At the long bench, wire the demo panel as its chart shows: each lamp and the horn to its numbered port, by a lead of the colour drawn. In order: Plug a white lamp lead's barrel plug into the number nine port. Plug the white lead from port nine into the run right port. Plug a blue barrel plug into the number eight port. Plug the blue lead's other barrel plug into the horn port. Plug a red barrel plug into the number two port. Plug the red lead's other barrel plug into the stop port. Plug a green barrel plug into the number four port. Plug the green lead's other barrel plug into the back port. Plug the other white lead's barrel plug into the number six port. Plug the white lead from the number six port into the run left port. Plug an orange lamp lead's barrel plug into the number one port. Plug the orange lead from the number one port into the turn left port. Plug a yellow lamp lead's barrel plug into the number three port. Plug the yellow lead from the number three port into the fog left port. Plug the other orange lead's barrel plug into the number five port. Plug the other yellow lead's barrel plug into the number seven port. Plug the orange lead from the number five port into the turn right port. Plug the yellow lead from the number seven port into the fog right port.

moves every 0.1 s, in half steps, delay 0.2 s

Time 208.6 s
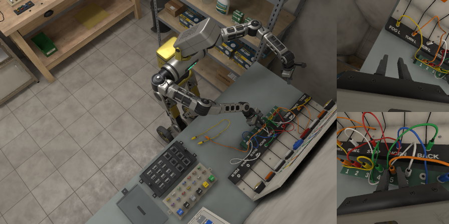C563 R633895418568566469459500409022e530829421 L679867484536591480451500413028e619816555

hold
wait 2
R492494503
R482482509
R462462516
R441444525e471434462
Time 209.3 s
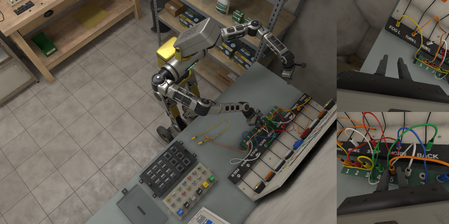C563 R631894419568567469459500409022e529827419 L679867484535591480451500413028e619816555

R426428532501500504500
R418424535503500510506
R423434534511500524500
R431450528519502541500
R443462524525502556500
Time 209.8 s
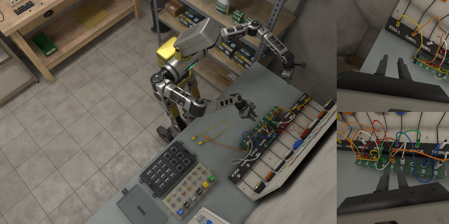C563 R614877426565570471459500409028e519808410 L679867484535591480451500413028e619816555

R453472524527500562500
R464480522523498550500
R475488517516498533500
R488494507509498518500
R497498502
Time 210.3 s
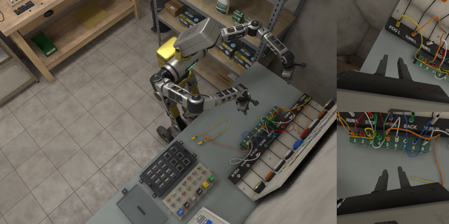C563 R601868432527596488458500409028e520803413 L679867484535591480451500413028e619816555

hold
hold
R484504492501496504500
R465510481503490510500
R439516469507482520500
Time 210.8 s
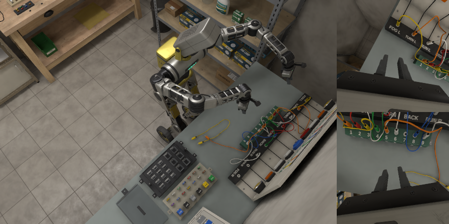C563 R600868433522597490460500409028e520804413 L679867484535591480451500413028e619816555

R417522458511476527500
R401526450510472533500
R396528446508470537500
R395526445506468538500
R393526443504468538500
